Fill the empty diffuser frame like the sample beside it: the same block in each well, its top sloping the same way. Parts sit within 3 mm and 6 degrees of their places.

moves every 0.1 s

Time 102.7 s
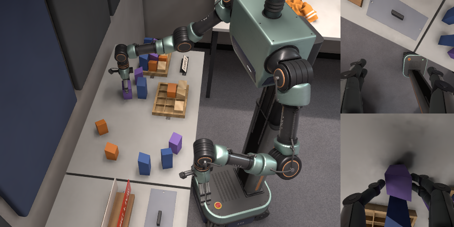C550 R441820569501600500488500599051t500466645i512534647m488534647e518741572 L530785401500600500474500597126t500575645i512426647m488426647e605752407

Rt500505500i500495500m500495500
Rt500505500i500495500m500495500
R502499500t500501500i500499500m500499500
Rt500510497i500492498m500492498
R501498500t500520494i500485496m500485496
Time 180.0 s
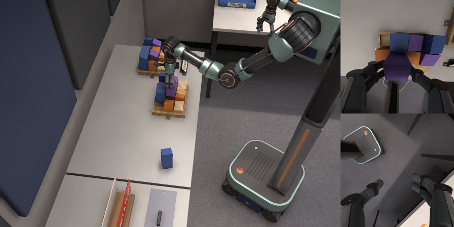C550 R644799663500600500450500587059t500461645i512537647m488538647e714753625 L502798554500600499513501599042t500529645i512470646m488470646e570745513

L501535500
L501527499
L501517499
L501508499
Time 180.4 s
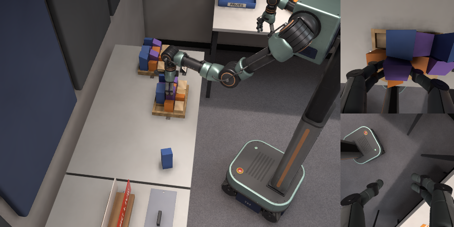C550 R644799663500600500450500587059t500461645i512537647m488538647e714753625 L502810554500600499513501599042t500529645i512470646m488470646e570746515

hold
hold
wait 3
L500498498
hold
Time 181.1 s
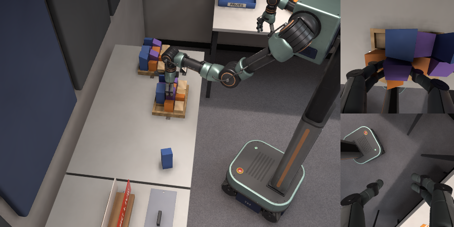C550 R644799663500600500450500587059t500461645i512537647m488538647e714753625 L502811554500600499513501599042t500529645i512470646m488470646e571746515

hold
hold
L501500500
L500502500
L500505500
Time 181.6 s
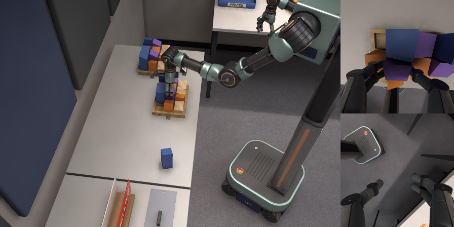C550 R644799663500600500450500587059t500461645i512537647m488538647e714753625 L501812554500600499513501599042t500529645i512470646m488470646e570746515

L501507500
L501510500
L501510499
L501506499
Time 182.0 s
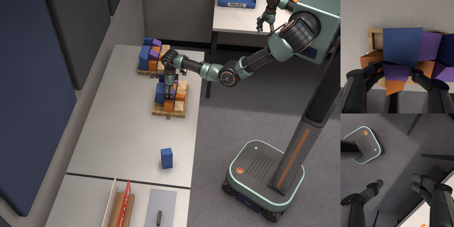C550 R644799663500600500450500587059t500461645i512537647m488538647e714753625 L501816554500600499513501599042t500529645i512470646m488470646e570745516

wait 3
L501499499t500487497i500511498m500511498
Lt500499500i500501500m500501500
Lt500501500i500499500m500499500
Lt500502500i500497500m500497500
Lt500503500i500496500m500497500
